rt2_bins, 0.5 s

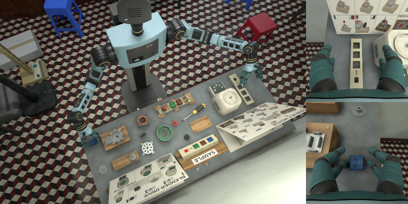R 426 -507 829, 66 4 -75, 6 -100 0, 52, tips 19 -34 131, 19 34 131, -19 34 131, -19 -34 131. L 498 593 957, 67 -1 -74, -2 -100 0, 112, tips 19 66 131, 19 -66 131, -19 -66 131, -19 66 131. Base. Camera 736 -203 2043, -32 13 -94, 41 91 -1

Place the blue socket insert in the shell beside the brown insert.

0 128 128 128 128 128 128 169 128 133 128 128 123 128 128 123 128 128 133 128 128 128 128 128 128 128 0 128 128 128 128 128 128 128 128 128 128 128 128 128 128 128
